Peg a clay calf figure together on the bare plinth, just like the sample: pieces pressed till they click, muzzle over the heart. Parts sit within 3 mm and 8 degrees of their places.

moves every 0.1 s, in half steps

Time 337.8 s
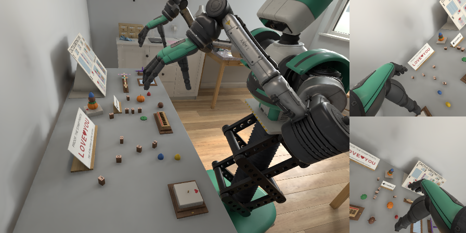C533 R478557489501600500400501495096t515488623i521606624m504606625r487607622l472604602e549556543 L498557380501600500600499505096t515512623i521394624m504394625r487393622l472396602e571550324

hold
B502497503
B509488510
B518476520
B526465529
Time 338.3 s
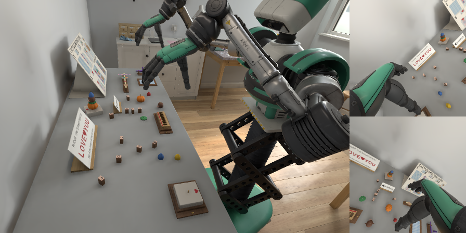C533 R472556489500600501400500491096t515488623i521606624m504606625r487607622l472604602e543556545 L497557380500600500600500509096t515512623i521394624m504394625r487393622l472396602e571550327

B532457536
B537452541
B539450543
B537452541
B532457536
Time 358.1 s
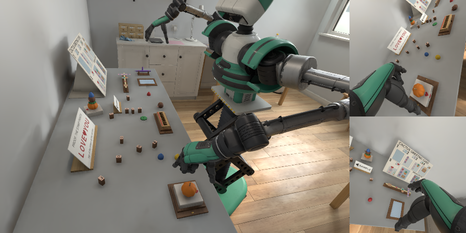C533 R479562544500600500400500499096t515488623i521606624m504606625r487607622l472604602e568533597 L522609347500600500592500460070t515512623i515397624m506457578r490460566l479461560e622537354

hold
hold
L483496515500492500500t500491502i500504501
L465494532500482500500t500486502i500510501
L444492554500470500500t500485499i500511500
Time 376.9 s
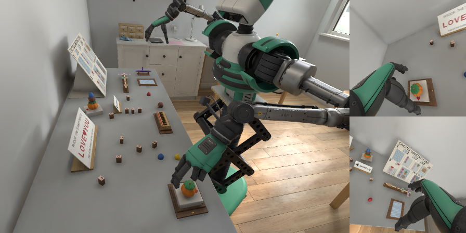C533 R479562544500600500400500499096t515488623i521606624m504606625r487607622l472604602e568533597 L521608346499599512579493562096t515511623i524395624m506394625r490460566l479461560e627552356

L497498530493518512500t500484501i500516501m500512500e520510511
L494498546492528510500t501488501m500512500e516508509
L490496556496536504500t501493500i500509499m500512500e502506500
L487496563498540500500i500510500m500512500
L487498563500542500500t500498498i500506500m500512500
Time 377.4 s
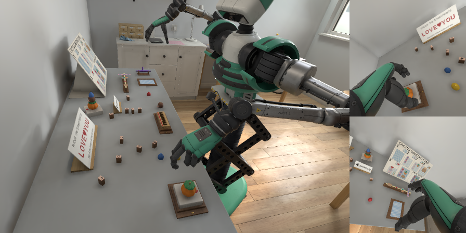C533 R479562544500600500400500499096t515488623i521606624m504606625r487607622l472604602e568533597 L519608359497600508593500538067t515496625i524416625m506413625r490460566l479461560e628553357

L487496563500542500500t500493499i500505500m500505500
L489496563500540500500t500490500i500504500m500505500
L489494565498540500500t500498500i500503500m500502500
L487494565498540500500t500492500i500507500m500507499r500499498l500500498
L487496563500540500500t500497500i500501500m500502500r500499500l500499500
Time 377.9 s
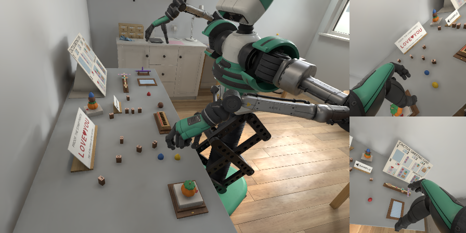C533 R479562544500600500400500499096t515488623i521606624m504606625r487607622l472604602e568533597 L515607374500600508600500503049t515487625i524423625m506422625r490460565l479461559e624551354

L487496563500542500500t500493500i500503500m500503500
L487494563500542502500t499500500i500497500m500498500r500500501l500500501
L489494563498540502500i500498500
L489494563500540500500t500502500
L489494563500540500500
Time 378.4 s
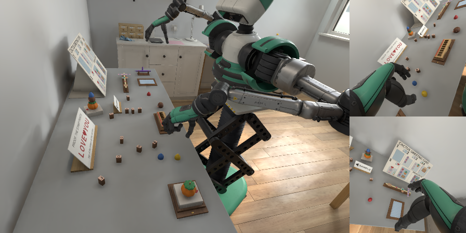C533 R479562544500600500400500499096t515488623i521606624m504606625r487607622l472604602e568533597 L512606390502600507595500468050t515485625i524421625m506421625r490459566l478461560e614550350

L487496561500540500500
L487496561498540502500
L487496563498542502500
L489496565500542502500
L489498563500540500500
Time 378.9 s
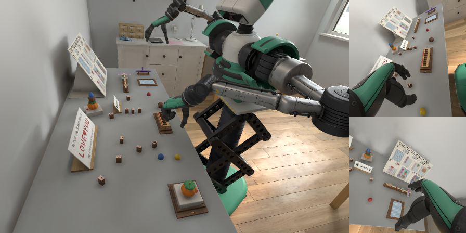C533 R479562544500600500400500499096t515488623i521606624m504606625r487607622l472604602e568533597 L509605406503600505577500436050t515486625i524421625m506421625r490459566l478461559e599548346

L489498563500540500500
L489498563500540500500e426482499
L489496563500540502500e428480503
L487496561500540502500e426484507
L489500563500540502500
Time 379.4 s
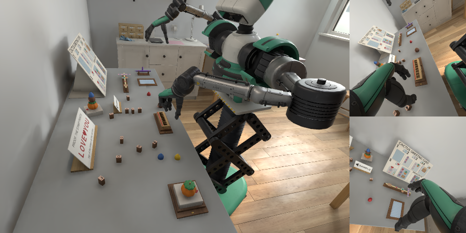C533 R479562544500600500400500499096t515488623i521606624m504606625r487607622l472604602e568533597 L505604421504600503550500414050t515486625i524421625m506420625r490459566l478461559e581544346

L489502563500540502500
L489502563500540502500
L487502563500540502500
L489504563500540502500
L489504563500540502500
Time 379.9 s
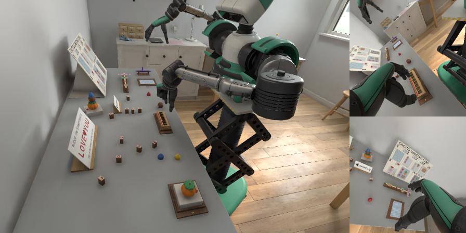C533 R479562544500600500400500499096t515488623i521606624m504606625r487607622l472604602e568533597 L502605437504600501517500402050t515486625i524421625m506420625r490459566l478461559e561544352

L489506563500542502500
L487506563500542502500e426504545
L489508563500540502500e428504551
L489508561500540502500e432508553
L489512561500540502500e436514557
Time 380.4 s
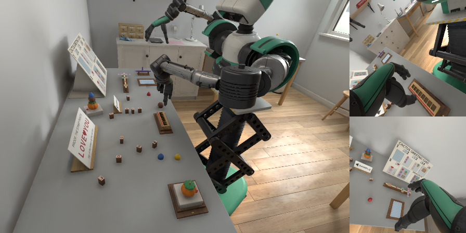C533 R479562544500600500400500499096t515488623i521606624m504606625r487607622l472604602e568533597 L499607453503600500481500402050t515486625i524421625m506420625r490459566l478461559e543546363

L489514561500540502500e439518561
L487514561500540502500e443516566
L489518561502540502500e447520568
L489516561502540502500e451516572
L490520558500540502500
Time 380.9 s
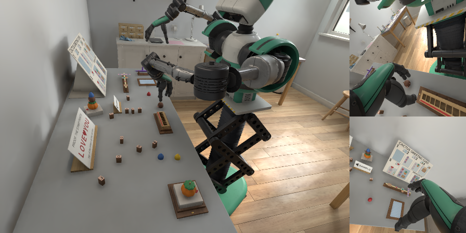C533 R479562544500600500400500499096t515488623i521606624m504606625r487607622l472604602e568533597 L496612468502600500449501414050t515486625i524421625m506420625r490459566l478461559e528550380

L488520559500540502500
L488524557500540502500
L488524557502540502500
L490522548502536502500
L492520540500528502500
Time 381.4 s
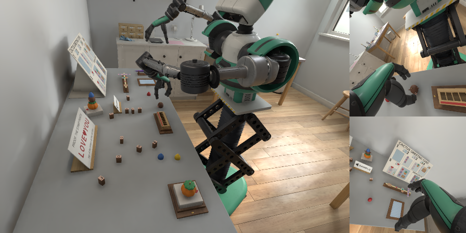C533 R479562544500600500400500499096t515488623i521606624m504606625r487607622l472604602e568533597 L493617481501600501423501436050t515486625i524421625m506420625r490459566l478461559e520556400

L495516528500520502500e490502550
L497510520500514502500
L498504510500508502500
hold
L500500498500500500500
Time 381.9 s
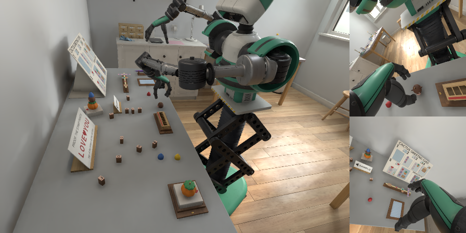C533 R479562544500600500400500499096t515488623i521606624m504606625r487607622l472604602e568533597 L492619485500600500418500443050t515486625i524421625m506420625r490459566l478461559e518557408

hold
hold
hold
L500514502
L498530504e502524508
L498544504e504540510
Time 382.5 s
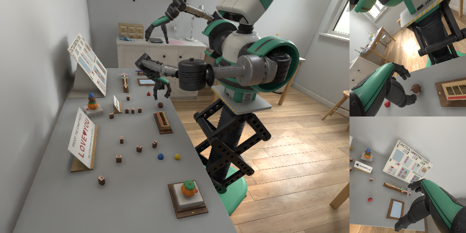C533 R479562544500600500400500499096t515488623i521606624m504606625r487607622l472604602e568533597 L492622485500600500418500443050t515486625i524421625m506420625r490459566l478461559e518559409

L500546504e508548510
L500542502e510544508
L500536500e508532508
L500526500
L500518500
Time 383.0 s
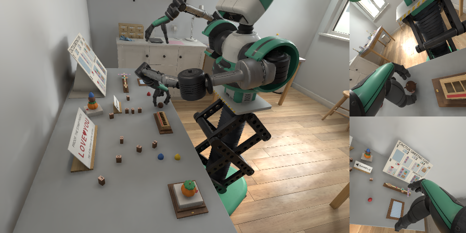C533 R479562544500600500400500499096t515488623i521606624m504606625r487607622l472604602e568533597 L492632486500600500418500443050t515486625i524421625m506420625r490459566l478461559e520568411

L500510500
hold
hold
hold
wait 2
L500500500t500497500i500503500m500502500e502508500
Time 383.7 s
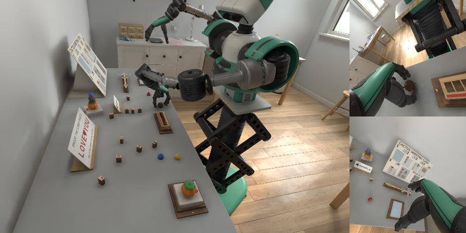C533 R479562544500600500400500499096t515488623i521606624m504606625r487607622l472604602e568533597 L492633486500600500418500443050t515486625i524421625m506420625r490459566l478461559e520568411

Lt500495500i500505500m500505500e502510500
Lt500495500i500505500
L500500500t500495500i500505500m500504500
Lt500495500i500505500m500504500
Li500505500m500504500
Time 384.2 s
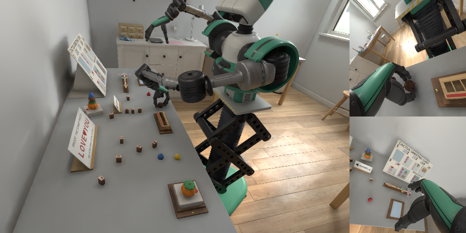C533 R479562544500600500400500499096t515488623i521606624m504606625r487607622l472604602e568533597 L492633486500600500418500443035t515478625i524429625m506427625r490459566l478461559e521570411

Lt500496500i500505500m500504500
Lt500495500i500505500m500504500
Lt500495500i500505500m500504500
Lt499500500i500503500m500504500
Lt500497499i500501499m501500500
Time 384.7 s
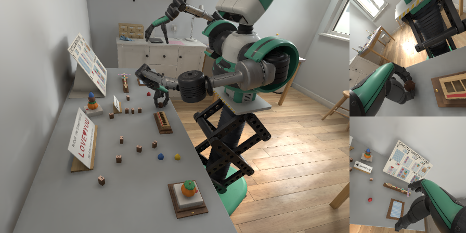C533 R479562544500600500400500499096t515488623i521606624m504606625r487607622l472604602e568533597 L492633486500600500418500443028t515476625i524434626m506432625r490459566l478461559e521570411

Lt500492498i500503499m500501499r500500499l500500499
Lt501486497i499505499m500503499r500500497l501500497
Lt501485496i499507498m500506498
L500498500t502487497r500500497l501499497
L500492500i499508498r500500497l501500498
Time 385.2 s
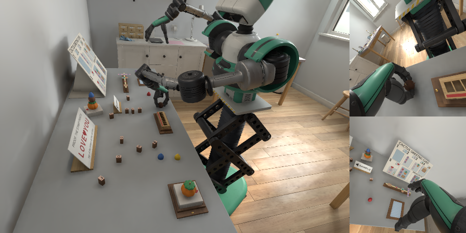C533 R479562544500600500400500499096t515488623i521606624m504606625r487607622l472604602e568533597 L492633486500600500418500443025t515473624i524434625m506432625r490460563l479460556e521570411

L500482500m500506498l500500498
L502468500r500500497l500500498
L502456498
L500450498r500500497l500499498
L500450500
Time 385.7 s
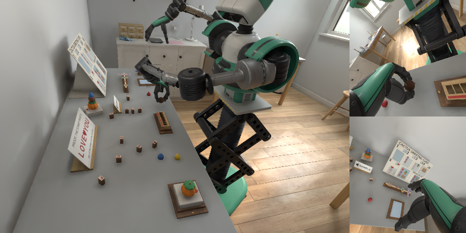C533 R479562544500600500400500499096t515488623i521606624m504606625r487607622l472604602e568533597 L492624486500600500418500443025t515473624i524434625m507432625r491460559l479460553e520567409

L502456502
L502464500t502487497r499499498l500499498
L500480500
hold
Lr500498499
hold
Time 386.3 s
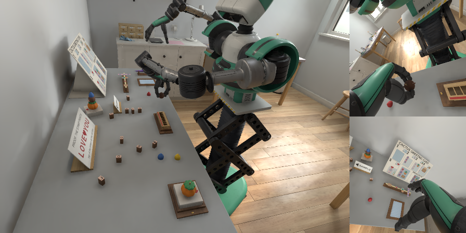C533 R479562544500600500400500499096t515488623i521606624m504606625r487607622l472604602e568533597 L492618486500600500418500443025t516473624i524434625m507432625r490458556l478459551e519564409

hold
L503494486498490500500e503490476
L507488472498482500500
L510480454500470502500
L514478443502464500500
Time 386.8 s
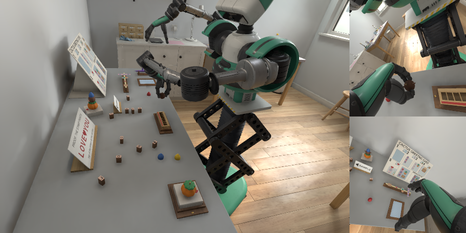C533 R479562544500600500400500499096t515488623i521606624m504606625r487607622l472604602e568533597 L493616480499600500427499431025t516473624i524434625m507432625r490457556l478459551e521562401

L513476435500460500500
L513478437500460498500e536488410
L513480437500460500500e540484414
L513480437500460500500e547486418
L513480437500460500500e551488422
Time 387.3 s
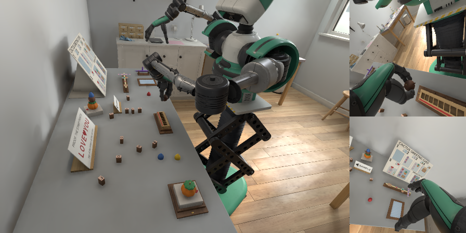C533 R479562544500600500400500499096t515488623i521606624m504606625r487607622l472604602e568533597 L497610464499600499455499411025t516473624i524434625m507432625r490457556l478459551e531560378

L513482435500460498500e555490428
L513484435500460498500e559488431
L513484435500460500500e563484435
L513486435500460500500e567484439
L515486435500462500500e570486445
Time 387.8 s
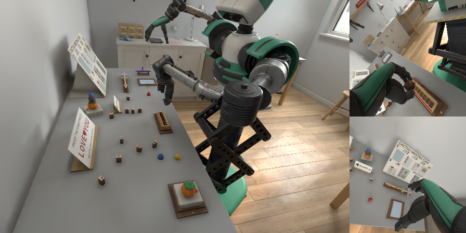C533 R479562544500600500400500499096t515488623i521606624m504606625r487607622l472604602e568533597 L500607447500600500489499401025t516473624i524434625m507432625r490457556l478459551e546556361

L513486435500462498500e574488449
L513488435500460500500e576486455
L513488435500460500500e578484459
L513490435500460500500
L513490435500460498500
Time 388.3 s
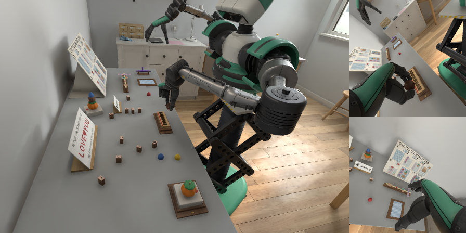C533 R479562544500600500400500499096t515488623i521606624m504606625r487607622l472604602e568533597 L504604431500600500524500403025t516473624i524434625m507432625r490457556l478459551e566553350

L513492435500460498500
L515492435500460500500
L513494435500460500500
L513494435500460500500
L513494435500460500500
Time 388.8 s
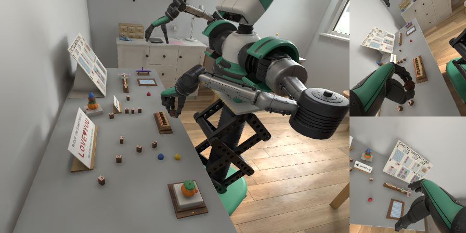C533 R479562544500600500400500499096t515488623i521606624m504606625r487607622l472604602e568533597 L507602415500600500556500417025t516473624i524434625m507432625r490457556l478459551e586550346

L513496435500460500500
L513498433500460500500
L513498433500460500500
L513498433498460500500
L513498435498462498500
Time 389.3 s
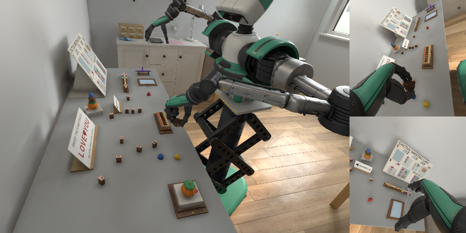C533 R479562544500600500400500499096t515488623i521606624m504606625r487607622l472604602e568533597 L511601398500600500581500441025t516473624i524434625m507432625r490457556l478459551e604548347

L513500435500460498500
L513502435500460500500
L513502435500460500500
L513502435500460500500e545496516
L513504433500460500500e543500516
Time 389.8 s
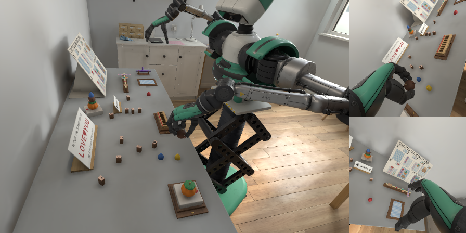C533 R479562544500600500400500499096t515488623i521606624m504606625r487607622l472604602e568533597 L515602382500600500596500473025t516473624i524434625m507432625r490457556l478459551e617545351

L513506433500460500500
L513506433500460500500
L513508435498460500500
L513508435498460500500
L513510435500460500500
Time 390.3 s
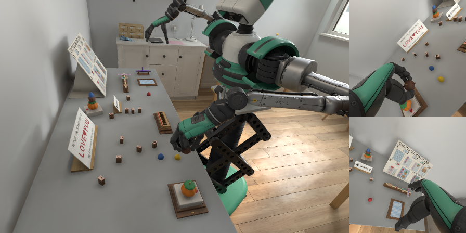C533 R479562544500600500400500499096t515488623i521606624m504606625r487607622l472604602e568533597 L518604365500600500600500507025t516473624i524434625m507432625r490457556l478459551e625544355

L513510433500460500500
L513512435500460500500
L513514437500460500500
L512514445500466500500e508506504
L508510456498472500500
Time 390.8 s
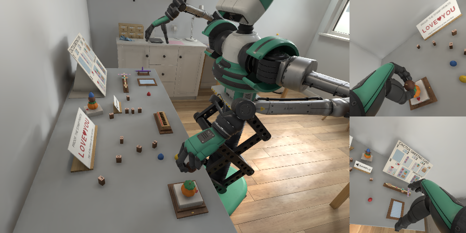C533 R479562544500600500400500499096t515488623i521606624m504606625r487607622l472604602e568533597 L522607350500600500592500539025t516473624i524434625m507432625r490457556l478459551e628543357

L505506466498480500500
L503504476498484500500
L503504488
Lt503487497m499506498
hold
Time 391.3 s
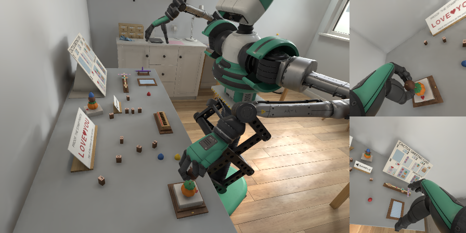C533 R479562544500600500400500499096t515488623i521606624m504606625r487607622l472604602e568533597 L522609346500600499588500547025t516474624i524434625m506433625r490457556l478459551e628544357

hold
L498502502t502479494i498511497m500508497
L498506502500502498500t502472490i498514496m500511496
L498510504502502496500t502472490
L498510502t502471490i498516495m500512496
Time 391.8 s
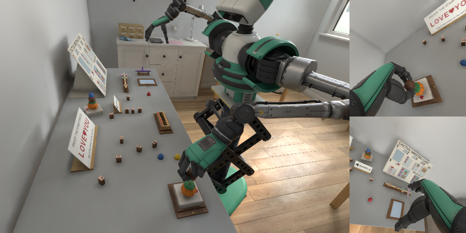C533 R479562544500600500400500499096t515488623i521606624m504606625r487607622l472604602e568533597 L522610347502600500589499546023t517472624i524434625m506433624r490457556l478459551e628544356

L498512502500502498500t502472490
L498512500
L500512502500500498500
L500508500
L500506500
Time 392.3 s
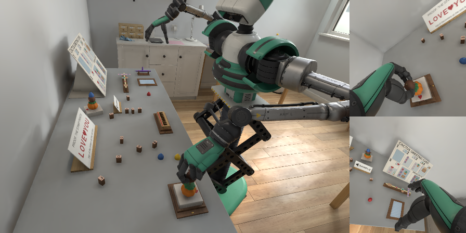C533 R479562544500600500400500499096t515488623i521606624m504606625r487607622l472604602e568533597 L522613347503600500589498546023t517472624i524435625m506434625r490457556l478459551e626544355

L500506500
L500506502
L498506500
L498506500
L500506500
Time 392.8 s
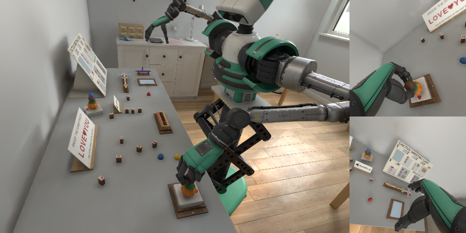C533 R479562544500600500400500499096t515488623i521606624m504606625r487607622l472604602e568533597 L522614347503600500589498546023t517473624i524435625m506434625r490457556l478459551e625544355

L502508500
L502510500
L502512500
L500500498
hold
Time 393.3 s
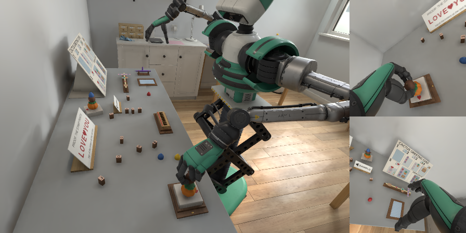C533 R479562545500600500400500499096t515488623i521606624m504606625r487607622l472604602e568533597 L522614347503600500589498546023t517473624i524435625m506434625r490457556l478459551e625544355

Lt501472490
hold
hold
hold
L502502500
L502506500
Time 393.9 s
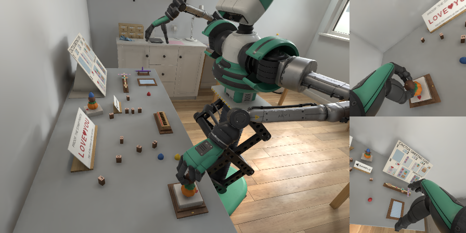C533 R479562544500600500400500499096t515488623i521606624m504606625r487607622l472604602e568533597 L522614347503600500589498546023t516473624i524435625m506434625r490457556l478459551e625544355

L502510500
L502512500
L502514498
L502516498
L502518498
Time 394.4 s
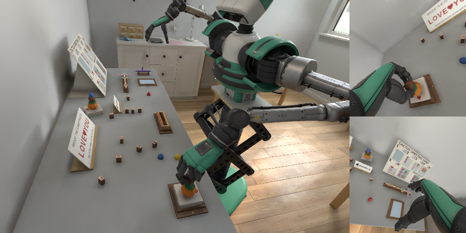C533 R479562545500600500400500499096t515488623i521606624m504606625r487607622l472604602e568533597 L522615347502600499589499546023t516473624i524435625m506434624r490457556l478459551e625544355

L502520498
hold
hold
hold
L504520496
L504522496
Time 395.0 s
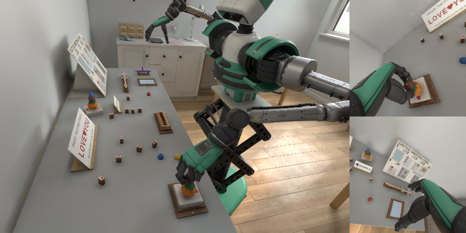C533 R479562545500600500400500499096t515488623i521606624m504606625r487607622l472604602e568533597 L521615347502600499589499546023t516473625i524436625m506435623r490457556l478459551e625544355

L504524496
L504526496
hold
hold
Lt503471489i498511496
